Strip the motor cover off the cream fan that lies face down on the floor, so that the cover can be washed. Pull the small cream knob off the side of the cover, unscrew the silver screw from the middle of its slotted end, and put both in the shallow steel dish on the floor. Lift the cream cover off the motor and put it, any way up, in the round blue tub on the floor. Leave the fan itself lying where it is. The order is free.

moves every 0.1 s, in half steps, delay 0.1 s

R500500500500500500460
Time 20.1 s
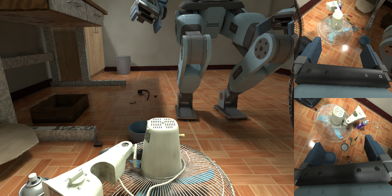C517 R498485432504565424418459460094e519455565 L600495403414542469465497594094e721463472

R500512487506498499460
R499530464514492497460
R497546445521490493460
R497554431526490493460
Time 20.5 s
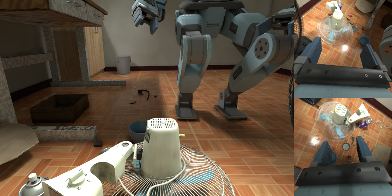C517 R498491425510571431419465453042e514462555 L599495403414542469465497594094e721463472

R500558425528492494476e451552392
R501560422530496493500
R500558420527500492500
R499554419528506494500e472532386
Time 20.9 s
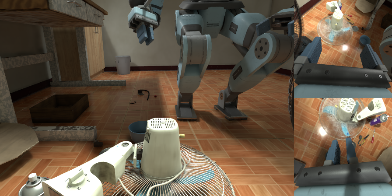C517 R498504408516584448419481444018e506473530 L599495403414542469465497594094e721463472

R502552419529512495500e461522387
R505552417529516498500e464514388
R508550418528518501500e488512386
R512548418527518504500e498506383
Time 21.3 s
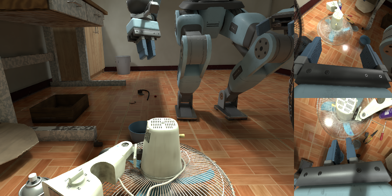C517 R499516389513593466413494451018e500477505 L599495403414542469465497594094e721463472

R522546420528518505500e510502381
R525544420529516507500e524498377
R531540424529514507500e535492381
R535534431527514508500e550488386
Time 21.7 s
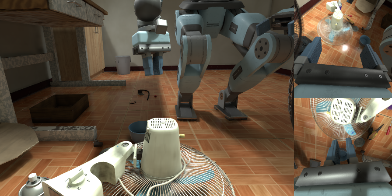C517 R505526372506599487408500461018e504476478 L599495403414542469465497594094e721463472

R533526443523512508500e547484406
R529520457515508508500
R518512474509504504500
hold
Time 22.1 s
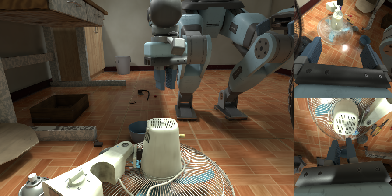C517 R511531362500600500405500468018e512473461 L599495403414542469465497594094e721463472

R502500499
hold
hold
R500504500 L500504500
R500514500e500514500 L500514500e500514500
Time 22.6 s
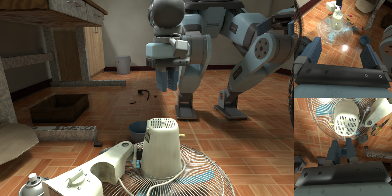C517 R511531362500600500405500468018e512473461 L600495403414542469465497594094e721463472

R500522500e500526500 L500522500e500526500
R500518500e500522500 L500518500e500522500
L500506500
hold
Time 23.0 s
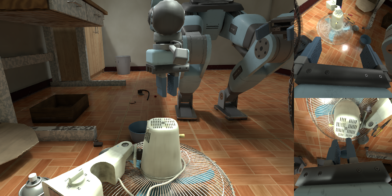C517 R511535362500600500405500468018e512477461 L600498403414542469465497594094e721467472

hold
hold
hold
R497528499500504500500
R492556498501508502500
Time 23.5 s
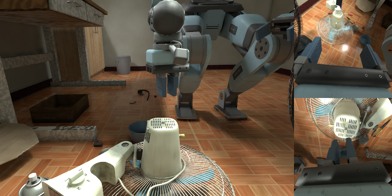C517 R511535361500600500405500468018e513477461 L600498403414542469465497594094e721467472

R492568498501510502500
R492562498500510500500
R494548497500508500500
R496534497
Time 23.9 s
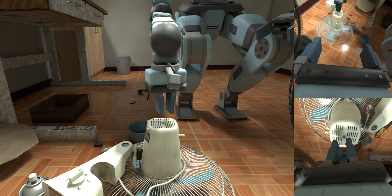C517 R509549361500600501403500475018e514475456 L600498403414542469465497594094e721467472

R498526501
R500520500
R500512500
hold
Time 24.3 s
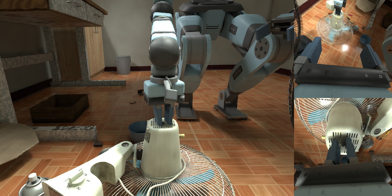C517 R509555361500600500403500476018e515474455 L600498403414542469465497594094e721467472

hold
R500502500
R500500500500500500482
hold
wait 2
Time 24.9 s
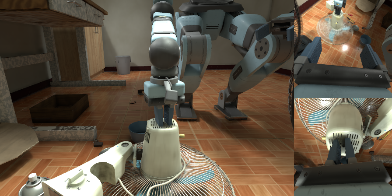C517 R508555361500600500403500476008e515474455 L600498403414542469465497594094e721467472

hold
hold
R500500500500494500500
R500500500500454500500
R500500500500412500500e463496499
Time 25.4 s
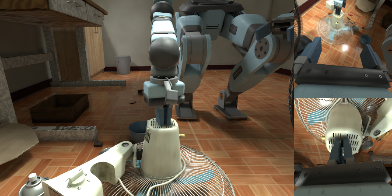C517 R509554361500600500407500462008e513474455 L600498403414542469465497594094e721467472

R500500500500396500500
R500500500500392500500
R500500500500392500500
R500500500502392499500
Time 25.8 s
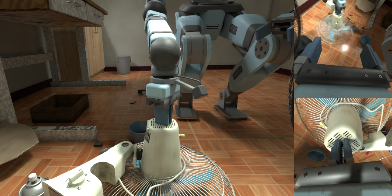C517 R509554361499600500464500407007e505473455 L600498403414542469465497594094e721467472

R499500498502392499500e461486491
R499500498500392500500
R499500498500392500500
R500500500500392500500
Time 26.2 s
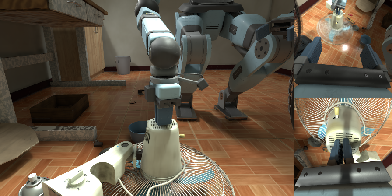C517 R509554361499600500545501411007e497470453 L600498403414542469465497594094e721467472

R499500498500394500500
R499500498500392500500
R501500497500392500500
R501500497500392500500
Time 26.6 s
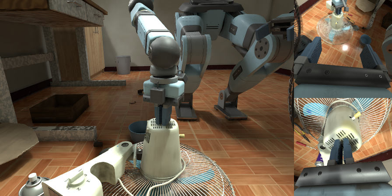C517 R508554361499600500596501472007e492467451 L600498403414542469465497594094e721467472

R501500497500392500500e474478482
R501500497502392499500
R502500499502394499500
R502500499499394498500
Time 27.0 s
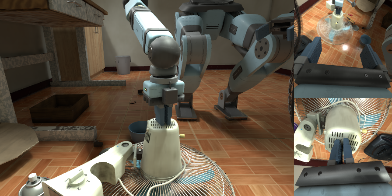C517 R508554361499600501586500552007e487463447 L600498403414542469465497594094e721467472

R504500498499392498500
R503498496500392500500
R504498498500392500500
R504498498499392498500
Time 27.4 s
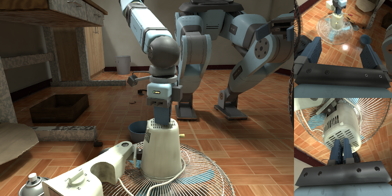C517 R508554361499600500520500598007e483459445 L600498403414542469465497594094e721467472

R504498498501392497500
R504498498502392499500
R504498500500392500500
R504498500500392500500
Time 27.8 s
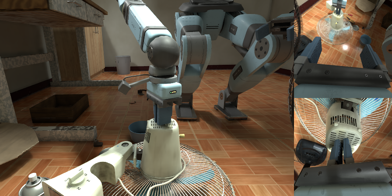C517 R508554361499600500442499581007e481456442 L599498403414542469465497594094e721467472

R503498501500392500500
R503498501502392499500e487482484
R503498501502392499500
R503498501502400499500
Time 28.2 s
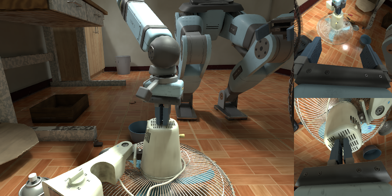C517 R508554361499600500401499512007e478453439 L599498403414542469465497594094e721467472

R501498502502438499500
R501498502500478500500
hold
hold
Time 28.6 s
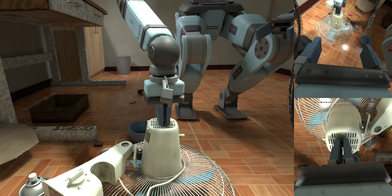C517 R508554361499600500401499484007e478452438 L599498403414542469465497594094e721467472

R501498502502548499510
R501500502500594500507
R502500499500610500500
R502500499500610500500
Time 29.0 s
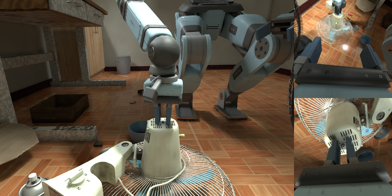C517 R509554361500600500408500539014e479454440 L600498403414542469465497594094e721467472

R500500500500608500500
R498502501500608500500e507510510
R499500498498610501500
R500500500498610501500
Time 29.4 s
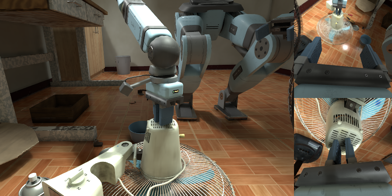C517 R508554361500600500467500594014e481457442 L600498403414542469465497594094e721467472

R501502502500608500500
R502500499500608500500
R500500500500610500500
R499502498500608500500
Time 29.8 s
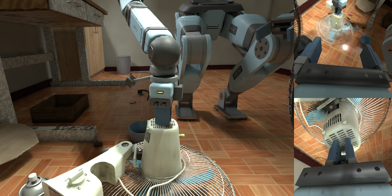C517 R509554361500600500548500588014e484461446 L600498403414542469465497594094e721467472

R500502500500608500500
R500500500500610500500
R500500500500608500500
R501502502500608500500e516512509
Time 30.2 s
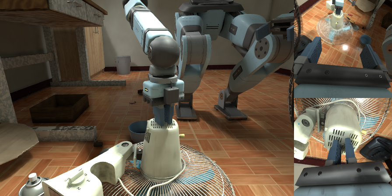C517 R509554361500600500597500524014e489465449 L600498403414542469465497594094e721467472

R500502500498608501500
R500500500499608503500
R500500500500610500500
R500500500500610500500
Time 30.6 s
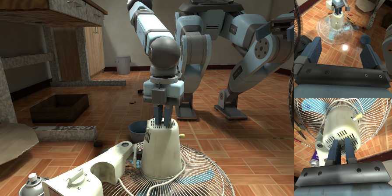C517 R508554361500600500583500444014e493468451 L600498403414542469465497594094e721467472

R500502500500608500500
R500502500500608500500
R500500500500608500500
R500500500498592501486e522510506
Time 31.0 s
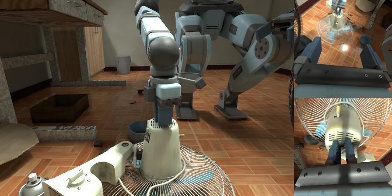C517 R509554361500600500514500401014e501471453 L600498403414542469465497594094e721467472

R500500500498516501500
R500500500500434500500
R501500497500398500500
R501500497500390500500
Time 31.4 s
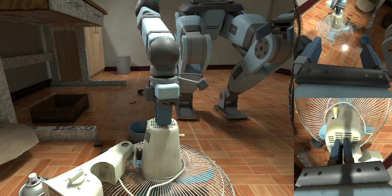C517 R508554361500600500539500408007e498470453 L600498403414542469465497594094e721467472

R500500500500388500500
R500500500500390500500
R502500499500390500500e469482485
R502500499500390500500
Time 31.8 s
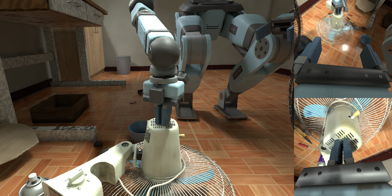C517 R508554361499600500595501468007e491467450 L600498403414542469465497594094e721467472

R502500499500390500500
R501500497500390500500
R502498499502388499500
R502498499502388499500
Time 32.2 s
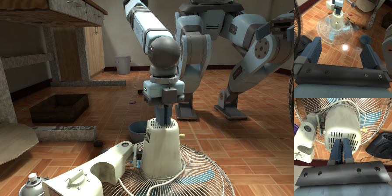C517 R508554361499600500587500549007e487463448 L600498403414542469465497594094e721467472

R501498497499390498500
R502498499499392498500
R502498499500392500500
R502498499500390500500
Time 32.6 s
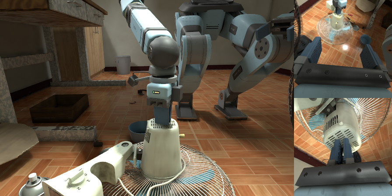C517 R508554361500600500522500597007e483460445 L600498403414542469465497594094e721467472

R502498499500390500500
R502498499500392500500e486480483
R502498499500392500500
R502498499500392500500
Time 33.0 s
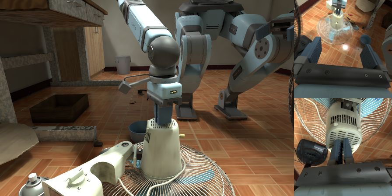C517 R508554361499600500443500582007e480456442 L600498403414542469465497594094e721467472

R502498499502390499500
R502498499502390499500
R502498499499392498500
R502498499499400498500
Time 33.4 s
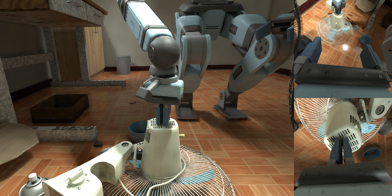C517 R508554361500600500401500512007e479453439 L600498403414542469465497594094e721467472

R502498499500438500500
R502498499500478500500
hold
hold
